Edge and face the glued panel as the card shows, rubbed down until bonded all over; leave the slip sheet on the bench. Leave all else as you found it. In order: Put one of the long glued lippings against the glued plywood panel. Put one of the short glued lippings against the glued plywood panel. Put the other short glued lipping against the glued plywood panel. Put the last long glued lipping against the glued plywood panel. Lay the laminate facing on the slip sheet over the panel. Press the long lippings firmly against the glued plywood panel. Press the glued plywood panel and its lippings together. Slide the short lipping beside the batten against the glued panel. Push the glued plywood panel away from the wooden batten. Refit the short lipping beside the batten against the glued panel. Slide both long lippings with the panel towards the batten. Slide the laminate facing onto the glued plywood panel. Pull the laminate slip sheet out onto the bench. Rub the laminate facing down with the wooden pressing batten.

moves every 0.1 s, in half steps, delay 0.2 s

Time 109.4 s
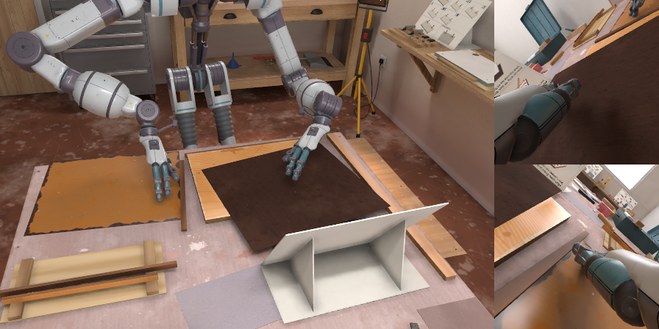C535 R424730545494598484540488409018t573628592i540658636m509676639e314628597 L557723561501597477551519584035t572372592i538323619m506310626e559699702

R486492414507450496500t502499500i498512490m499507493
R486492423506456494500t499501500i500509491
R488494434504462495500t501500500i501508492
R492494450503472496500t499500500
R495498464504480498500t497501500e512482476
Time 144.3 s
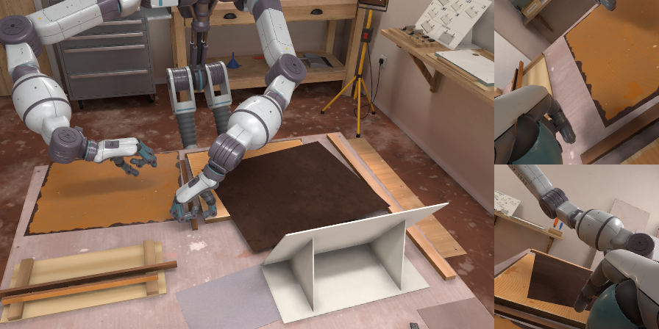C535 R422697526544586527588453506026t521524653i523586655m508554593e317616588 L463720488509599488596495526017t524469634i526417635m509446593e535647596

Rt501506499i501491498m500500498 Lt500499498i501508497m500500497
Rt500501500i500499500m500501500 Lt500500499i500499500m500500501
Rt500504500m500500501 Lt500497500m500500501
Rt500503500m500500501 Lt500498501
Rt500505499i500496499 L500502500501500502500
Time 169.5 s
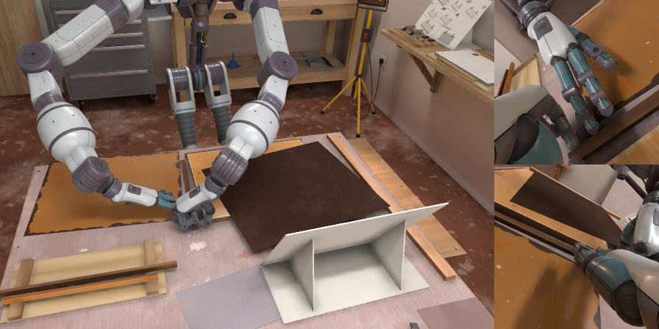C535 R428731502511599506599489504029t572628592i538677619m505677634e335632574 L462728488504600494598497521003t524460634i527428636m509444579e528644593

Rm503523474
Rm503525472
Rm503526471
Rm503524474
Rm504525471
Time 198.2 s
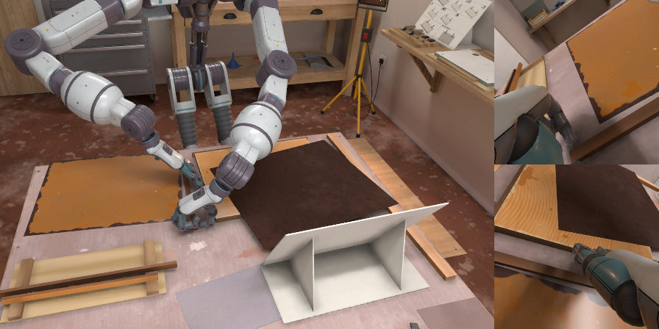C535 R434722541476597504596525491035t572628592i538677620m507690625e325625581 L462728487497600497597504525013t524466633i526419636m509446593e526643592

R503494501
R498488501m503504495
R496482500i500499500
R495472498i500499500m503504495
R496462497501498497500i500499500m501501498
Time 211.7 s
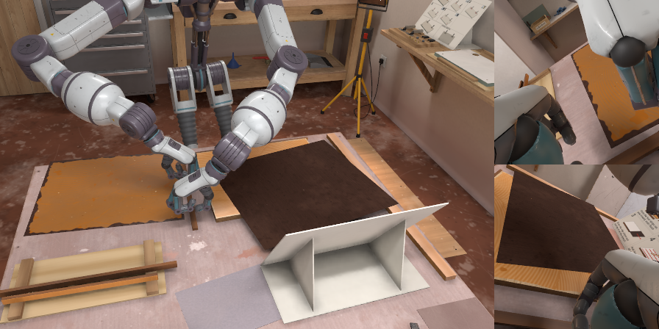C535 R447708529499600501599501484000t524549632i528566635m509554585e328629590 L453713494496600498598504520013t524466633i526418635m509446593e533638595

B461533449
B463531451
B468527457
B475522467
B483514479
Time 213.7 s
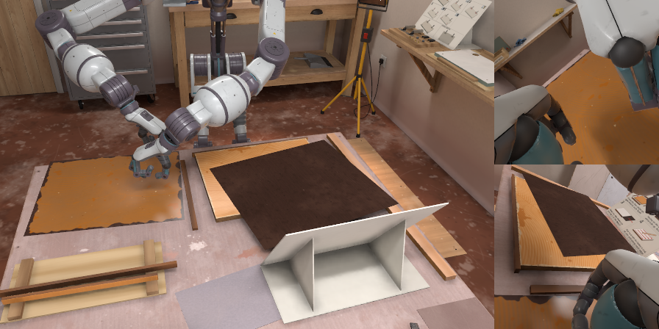C535 R424707565500600500593500463000t531552634i527571638m509554588e320629650 L422712530496600498600504498013t524466633i526418635m509446593e522638610

Rt517556461i510562471m496626500
Rt494544467i510526480m503580471
Ri505509491
Rt492509495m502506493
R501502502t496502500
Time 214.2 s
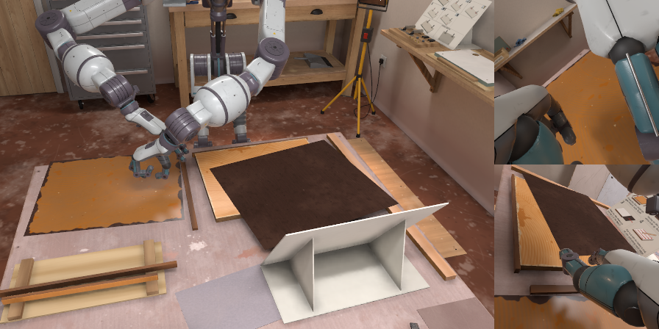C535 R424707565500600500593500463036t579624593i536675622m505686630e320629650 L422712530496600498600504498013t524466633i526418635m509446593e522638610

R503502510501506497500t500501499 L504502498
R508504519503512494500t498500501 L509502495500498500500e507492496
R514508535505522488500t499500501 L516502492500496500500e513488495
R520514550505530484500t500499501 L523504488500496500500e516488496
R521518561507536483500t499500500 L525508487500494500500
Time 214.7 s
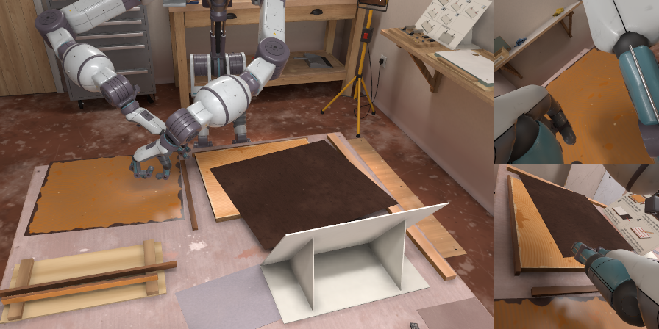C535 R425708568504600502590498457035t575628591i537677620m506689626e318628653 L423712529496600498600504499013t524466633i526418635m509446593e523636609

R523518565508538480500t501500500 L526506486500494500500
R524518566508538477500t499501500 L526504486500494500500
R527518567508538477500 L528506485500494500500
R523518565508538480500 L526506486500494500500
R524518562508536482500e490516546 L526506486500494500500
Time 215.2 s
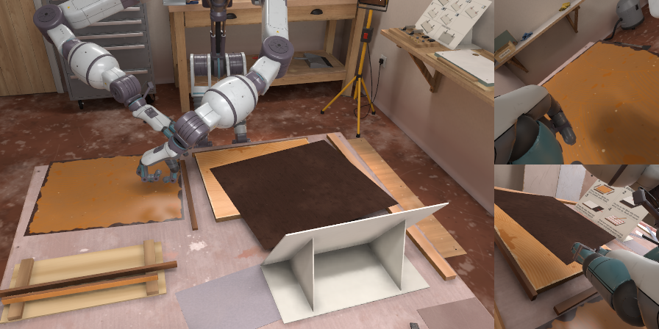C535 R432712585523597505568488428035t574627592i538677620m506689626e313628666 L431714525496600498600504505013t524466633i526418635m509446593e527636609

R525518564508536482500e494518544 L524506485500494500500
R525518564508536480500e497526549 L526506484500494500500
R524520566508538480500e500536555 L526508486500494500500
R525520568508540480500e503542557 L526506486500494500500
R527518567508540480500e509546559 L526504486500494500500
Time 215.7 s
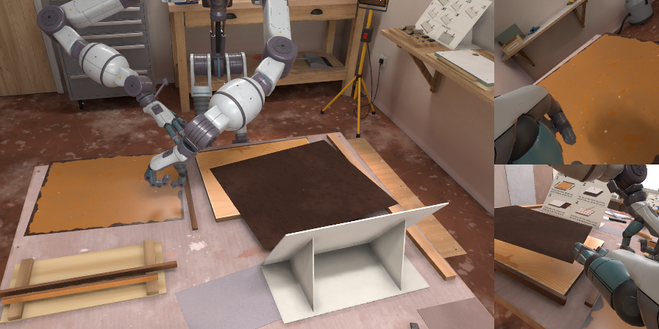C535 R439716603542591502537485408034t573628592i538677620m506689626e311634680 L438716521496600498599504510013t524466633i526418635m509446593e530637610

R528518565508538480500e515554567 L528504485500494500500
R522520554505532484500 L528508485500494500500
R516522539505524488500 L526508486500494500500
R511520521503514494500 L526506484500494500500
R507522505 L527506483500494500500
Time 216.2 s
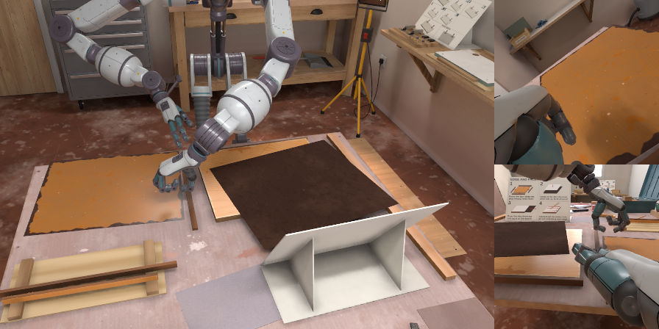C535 R446721619556582492502489401034t573628592i538677620m506689626e315647697 L445717517496600498599504516013t524466633i526418635m509446593e533637610

R503522496 L527508483500494500500
R501522493 L527506483499492498500
R499520494 L526506486499494498500
R502518495 L525504487500494500500
R501514497 L519504490
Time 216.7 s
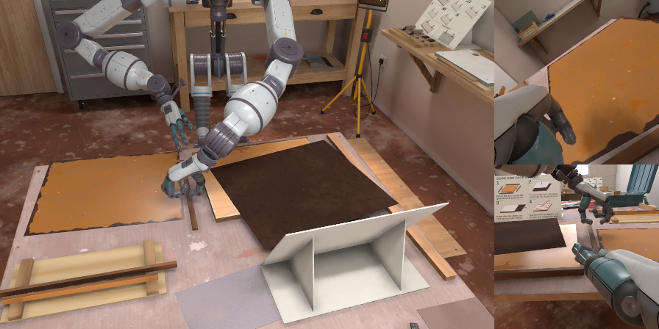C535 R447726619557581490498490401034t573628592i538677620m506689626e317652700 L453719513497600498597504522013t524466633i526418635m509446593e535638610

R501510497 L513502491500498500500
hold
L500500500
hold
hold
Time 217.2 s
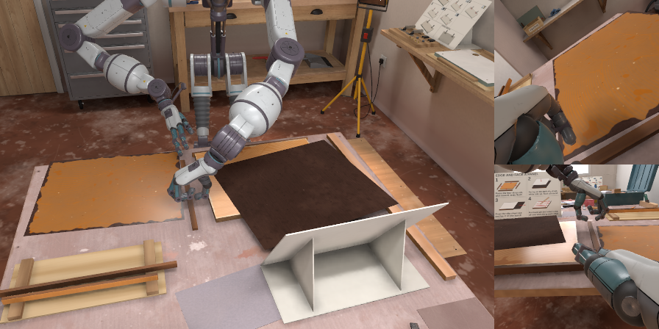C535 R448729619557581490498490401034t573628592i538677620m506689626e318654700 L456720511496600498597504525013t524466633i526418635m509446593e535638611

R499502498 L500506500t500499500
R498504496 L500510500t500498500i500501500
R499504494 L500516500500498500500t500496499i500503499m500500498
R499506494 L502518499t500499500i500501500m500499500
R499508494 L502520499t500498499i500503499m500500498
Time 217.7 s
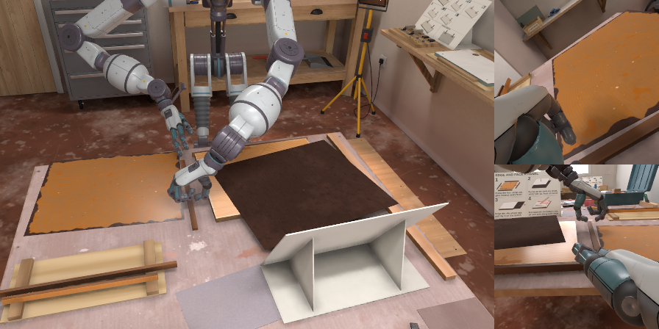C535 R448729618557581490498490401034t573628592i538677620m506689626e319654700 L456721511497600498597504525012t524464633i526419635m509446593e534639611

R499506494 L500518500t500501500i500499500m500500501
R499506494 L500518500
R500506496 L500518500i500499501
R500506496 L498512501
Rm500500501 L500508500
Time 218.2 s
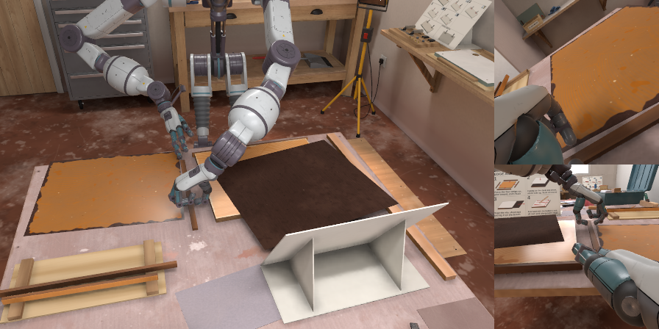C535 R447731616557581490498490401035t573628592i538677620m506689625e319655699 L457727511496600498597504525011t524464633i526419635m509446593e531641612

L502506499
R500502500 L500506500
Rm499500500 L499504498
Rm498499501 L500504500
hold
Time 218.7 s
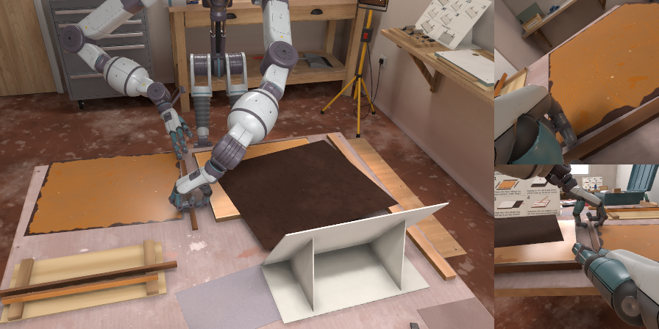C535 R447731616557581490498489401035t573628592i538677620m507690625e320655700 L457728511497600498597504525011t524464633i526420635m509446593e529642612

Rm498499501
Rm498500500
Rm498500500
Lt500498500i500502500
R500502496m497499500 Lt500495500i500505500
R502502492
R502502490m497498501 Li501505500
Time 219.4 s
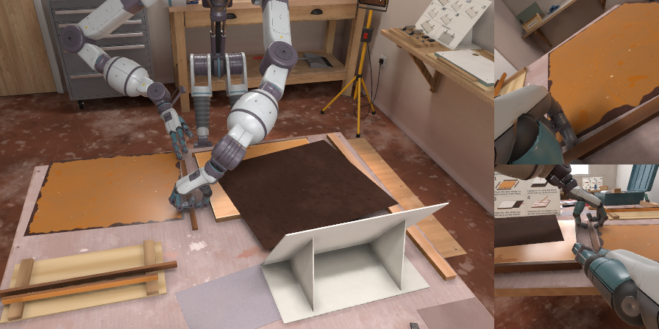C535 R447732616557581490498489401035t573628592i538677620m507690625e320656699 L457729511497600498597504525008t524462633i526422635m509446593e529642612

R502502490m498498502 Lt500503500i501505500
R502502490 Lt500503500i500501500
R502502490m498498503 Lt501496498i501505497m500500498
Rm498498503 Lt501488495i502510494m500501496
L501502497t502483492i503515491
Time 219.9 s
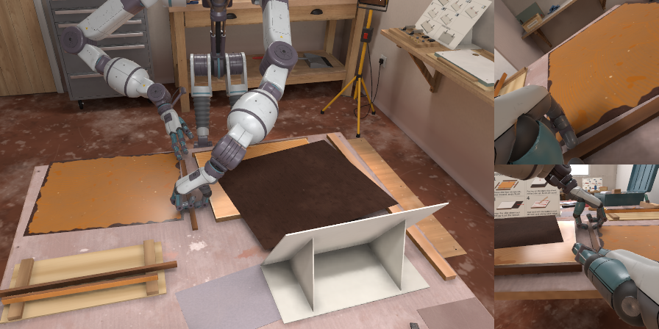C535 R448731614557581489497488401034t573628592i538677620m506689626e321657699 L456728511497600498597504525006t524462633i527426636m509446593e529642612

Rm498500500 Lt502485493i503514492m500500496
R502504495506498499500m498502498 Lt502484493i503515492m500500496
Rm499502498 Li502516492m500500496
Lt500484493m500500496
Rm499503497 Lm500500496
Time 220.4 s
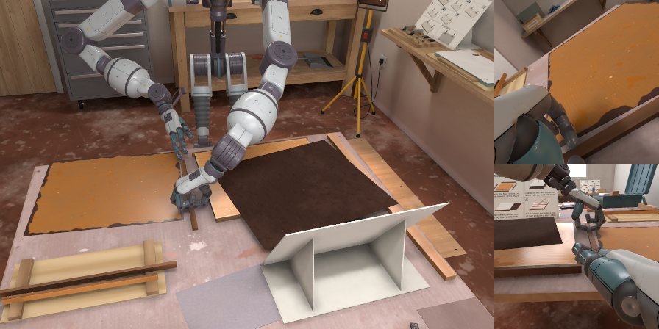C535 R448731613557581488496488401034t573628592i538677620m506687628e321658700 L457728511497600497597504526002t526459633i529427635m509446586e529642612

hold
Rm499503497 Lt502483492m500500497
R499502498m499503496
R499502503 Lm500499498
R499500507
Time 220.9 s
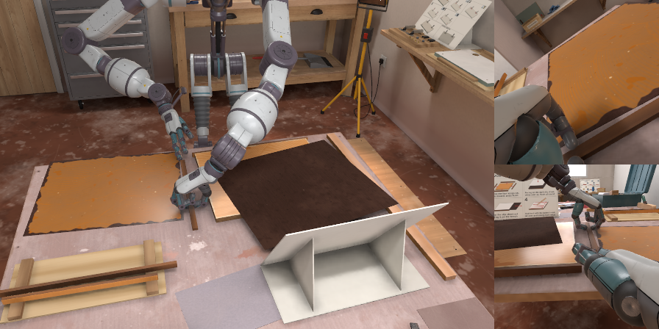C535 R448731614557581488497488401035t573628592i538677620m506690625e321657699 L456728511497600498597504525002t525460633i527427635m509446581e529642612

R499498507e493488490 Lm500498498
R501500506
R504500500m499499501
R504500495m500498502
R504500491m500498503
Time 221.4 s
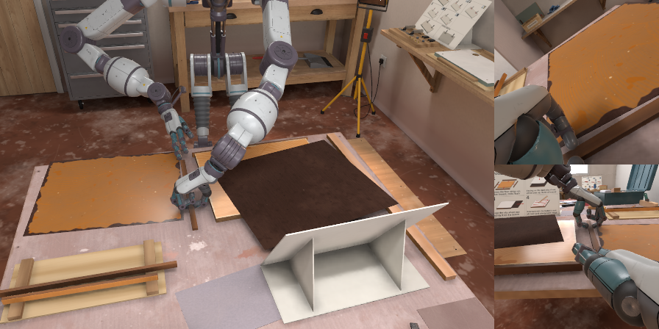C535 R448731615557581490498490401036t573628592i538677620m505692623e320656698 L456728511497600498597504525003t525460633i527427635m509444578e529642612

R503500489m501498502
R502500487
R503502485m501500500
R505504484m501500500
R504504482
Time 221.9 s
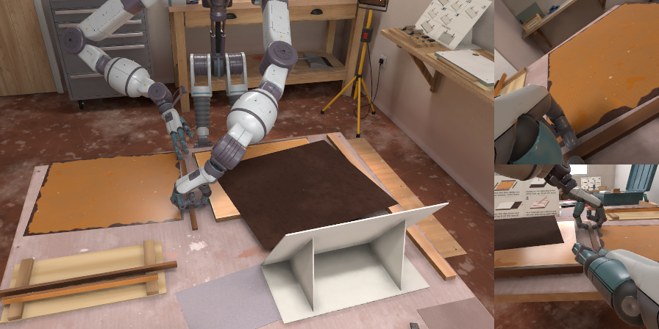C535 R449731614557581489496489401033t573628592i538677620m505687628e321657698 L456728511497600497597504525003t525460633i527427635m509444578e529642612

R506506481m502503497
Rm502506494
R506508486m502508491
Rm502509491
Rm503510490
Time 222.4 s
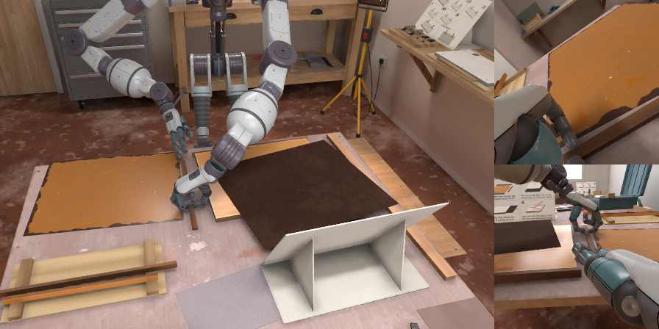C535 R449730612557581485493486401031t573628592i538677620m505683632e322660700 L456728511497600497597504525003t524459633i527427635m509444578e529642612

Rm503510489 L501504497
R503506480m503509490 L501502497
R504504478m503510487
R505502475m503512486 L502500495
R506504472m503513484 L502498495
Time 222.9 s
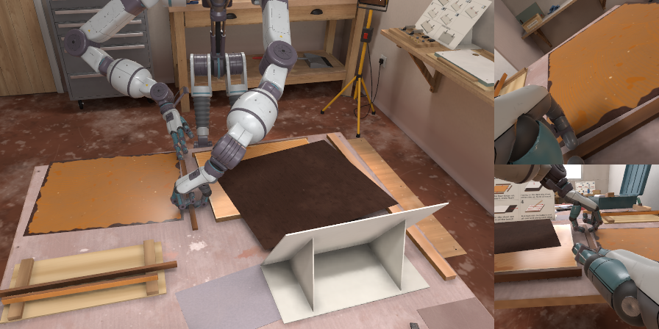C535 R449730612557581485492486401031t573628592i538677620m506682635e323660700 L456728511497600497597504525003t524459633i527427636m509444578e529642612

Rm504514482 L501498493
L501496493
Rm504517480
Rm504517480
Rm504518479
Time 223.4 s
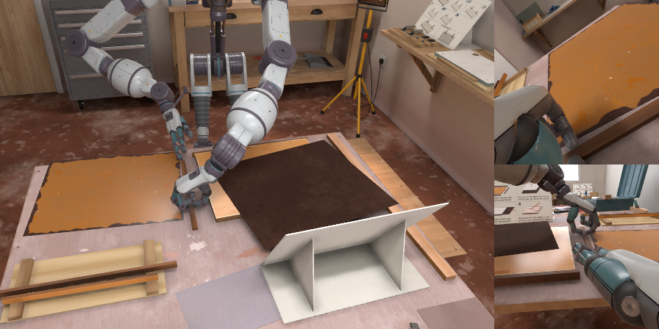C535 R449730611557581483491486401030t573628592i538677620m506679636e323661701 L457728511497600498597504525003t525459634i527427636m509444578e529641612

Rm504519477
Rm504521474
Rm504522473
Rm504523472
R505506475m504523472 L501498493
R505504470m504523471 L501496493
R505502468m503523469 Lt501481490i504519489
R506504465m503523469 L501498493
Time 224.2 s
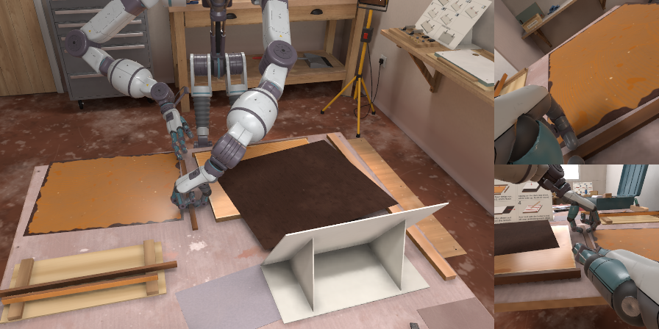C535 R449730612557581484491486401031t573628592i538677620m506682633e323661701 L457727511497600497597504525003t525459634i527427636m509444578e529641612

Rm504525464
Rm504526462
Rm504527461
L502500492
Rm504528460
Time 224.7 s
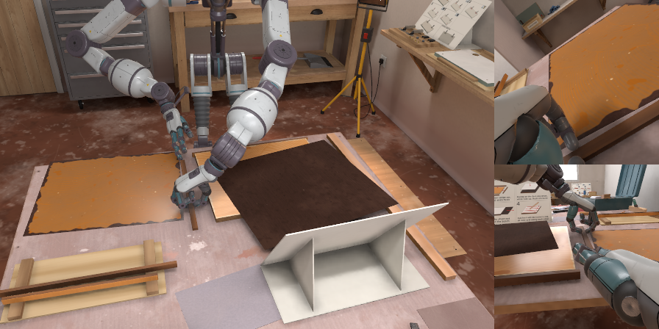C535 R449730612557581483490486401030t573628592i538677620m506681634e324661701 L456727511497600497597504525003t525459635i527428637m509444578e529641612

Rm504528459
hold
R504502461m504527458 L502500490
R508500460 L503500489
L504500486
Rm505529458 L503500485
Rm505529459
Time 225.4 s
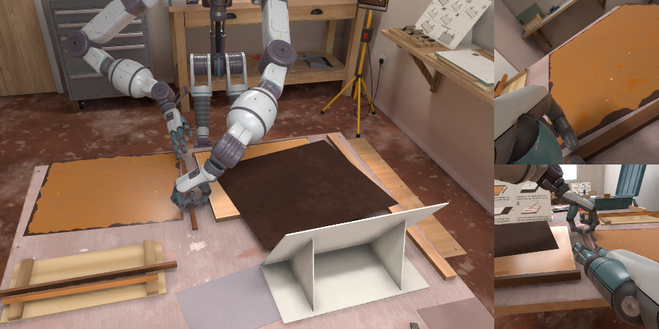C535 R450729611557581483490487401030t573628592i538677620m505681632e324662701 L456727511497600498597504525003t525459635i527428637m509444578e528641612

L504500486
R504504461m506528459
L504500486500500500500
hold
hold
Rm506528458
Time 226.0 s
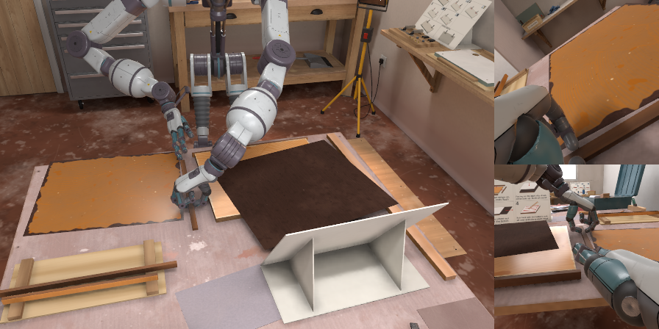C535 R450729611557580483489487401031t573628592i538677620m506682634e324662701 L456727511497600497597504525003t525459635i527428637m509444578e528641612

Rm507528458
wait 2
R507502462
R510500463m506527459
R510500463m507527458
R510498463 L505502488
R506504490m498496508
Rm494490520 L506500494
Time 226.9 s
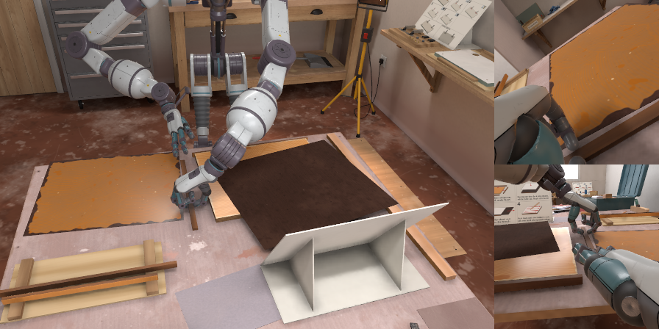C535 R452729607557581488495489401043t573628592i538677620m513707597e324661695 L457727510496600498597504525003t528460634i527428637m509444578e528641612

Rm494488521
Rm497491514
Rm499493510
Rm500495506
Rm500498502
